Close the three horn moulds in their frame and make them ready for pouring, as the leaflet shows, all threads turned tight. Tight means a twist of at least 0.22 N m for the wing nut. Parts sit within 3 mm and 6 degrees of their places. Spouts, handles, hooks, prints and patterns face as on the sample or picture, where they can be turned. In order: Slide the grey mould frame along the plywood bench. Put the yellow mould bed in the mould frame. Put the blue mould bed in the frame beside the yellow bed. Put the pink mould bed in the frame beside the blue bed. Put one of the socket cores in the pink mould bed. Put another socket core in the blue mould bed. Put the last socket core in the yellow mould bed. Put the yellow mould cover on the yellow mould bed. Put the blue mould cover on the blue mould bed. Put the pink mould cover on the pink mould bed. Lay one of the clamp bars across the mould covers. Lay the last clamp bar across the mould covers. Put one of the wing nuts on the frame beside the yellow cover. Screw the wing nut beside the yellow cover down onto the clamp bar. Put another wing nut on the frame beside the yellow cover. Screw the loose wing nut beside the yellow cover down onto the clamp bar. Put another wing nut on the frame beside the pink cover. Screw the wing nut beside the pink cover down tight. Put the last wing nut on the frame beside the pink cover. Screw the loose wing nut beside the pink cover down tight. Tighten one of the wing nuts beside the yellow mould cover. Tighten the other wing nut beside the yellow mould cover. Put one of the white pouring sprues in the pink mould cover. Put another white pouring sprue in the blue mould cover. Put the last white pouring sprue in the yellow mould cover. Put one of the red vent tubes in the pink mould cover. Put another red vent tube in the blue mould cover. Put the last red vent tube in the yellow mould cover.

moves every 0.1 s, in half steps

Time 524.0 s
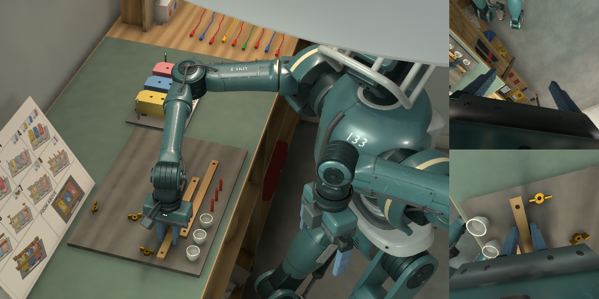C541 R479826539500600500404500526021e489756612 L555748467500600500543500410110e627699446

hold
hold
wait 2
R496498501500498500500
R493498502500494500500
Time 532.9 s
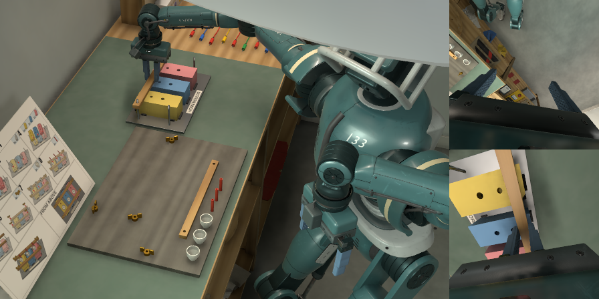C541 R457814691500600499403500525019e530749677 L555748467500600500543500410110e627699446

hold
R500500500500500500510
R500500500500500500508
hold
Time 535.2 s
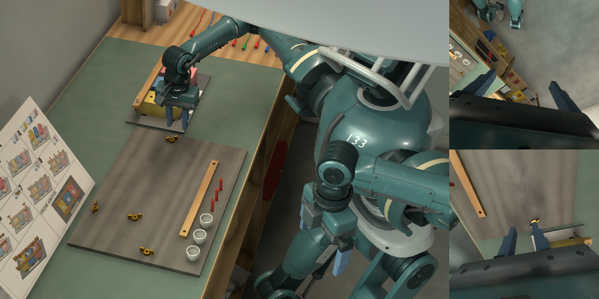C541 R481806622499600500403500525032e532749678 L555748467500600500543500410110e627699446

R540502387
R541502385
R540502387e420504442
R540506387e420500431
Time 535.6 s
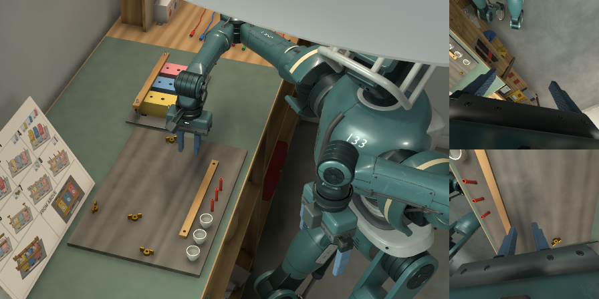C541 R490806597499600500403499526032e516750668 L555748467500600500543500410110e627699446

R538524394
R533546408499502497500
R522558440
R508556475
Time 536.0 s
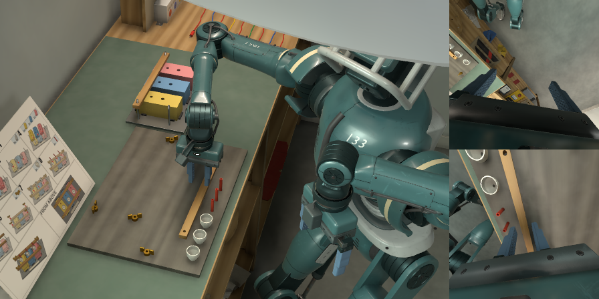C541 R497815577500600500404500527032e502754652 L555748467500600500543500410110e627699446

R502540494
R501522498
R500510500
hold
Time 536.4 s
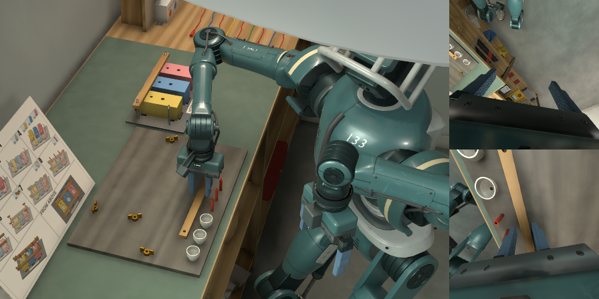C541 R497821576500600500404500527032e502756651 L555748467500600500543500410110e627699446

hold
hold
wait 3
R500506500
R500512500502498501500
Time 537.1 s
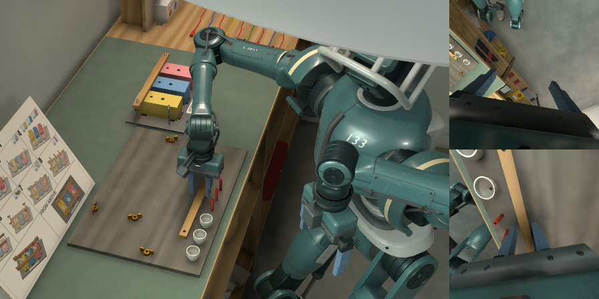C541 R497822577500600500404500527032e502757651 L555748467500600500543500410110e627699446

R500518500
R498522499
R500518500
R500512500
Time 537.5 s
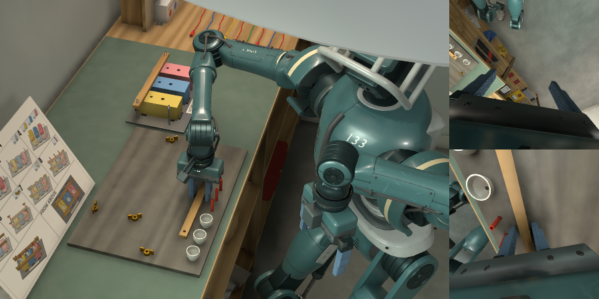C541 R497826577500600501403500526032e501758650 L555748467500600500543500410110e627699446

hold
hold
R500500500500500500468
hold
hold
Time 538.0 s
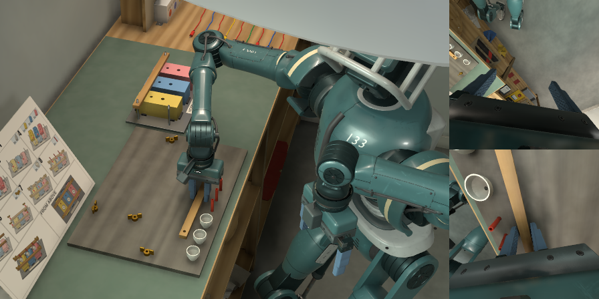C541 R497826577500600501403500526022e501759650 L555748467500600500543500410110e627699446

hold
hold
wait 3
R500494500
R499488502
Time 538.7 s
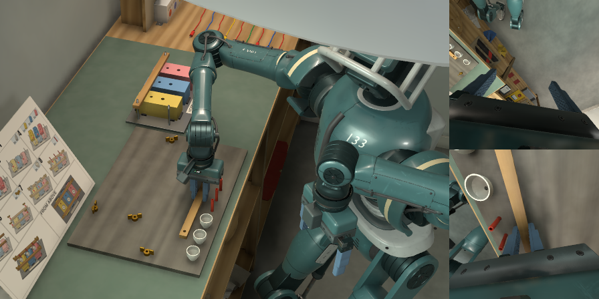C541 R497826577500600501403500526019e501758650 L555748467500600500543500410110e627699446

R498478512
R495470528
R490468562
R485470594
